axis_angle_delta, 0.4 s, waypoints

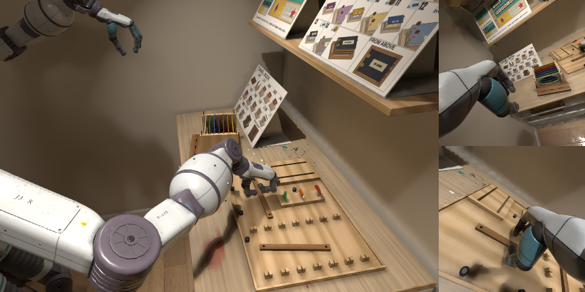R 851 -211 32, 6 -1 -100, 96 -28 6, 14, tips 24 34 133, 26 83 135, 9 54 93. L 588 393 462, 11 -1 -99, -99 11 -11, 30, tips 21 -33 153, 30 -83 155, 6 -83 155. Base. Camera 408 -855 746, 34 77 -54, 90 -44 -5

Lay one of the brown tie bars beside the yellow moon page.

right position: 0.3 -0.1 -1.0; rotation: -0.63 -0.54 0.56 0.9; gripper: 1.5; thumb: 0.1 -0.1 0.0; middle: 0.0 0.0 -0.1
left position: 0.0 0.0 0.0; gripper: 3.0; thumb: 0.0 0.0 0.0
base: 0.0 0.0 0.0
